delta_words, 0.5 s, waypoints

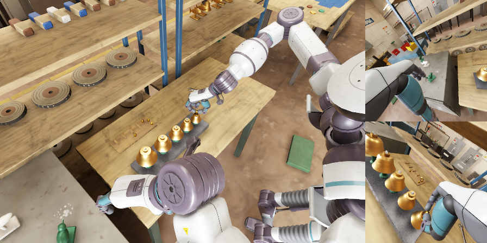R 96 878 791, 0 100 -1, -95 0 30, 1, tips 24 41 133, 27 70 136, 9 55 92. L -90 555 187, 0 100 1, 99 0 -10, 119, tips 21 14 152, 30 -130 154, 6 -130 154. Base. Camera 992, 2 77 64, 100 -3 0

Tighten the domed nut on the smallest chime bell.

R right 1 down 1 cw 55 close 1t501510496i502492495m500500492 L down 1 B500500500
